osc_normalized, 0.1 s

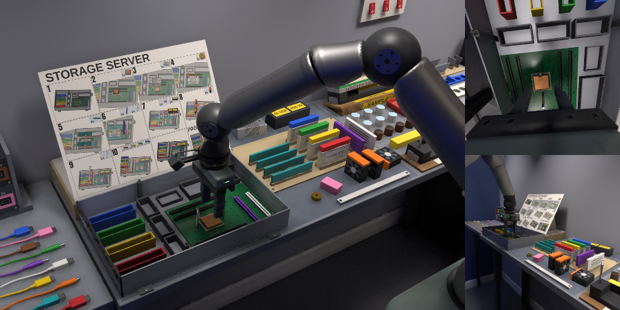R 539 326 56, 1 0 -100, 100 -2 1, 48. Camera -227 790 825, 68 -46 -57, -53 -85 4

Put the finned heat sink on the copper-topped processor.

[0.037, -0.077, 0.097, 0.023, -0.016, -0.103, 0.13]
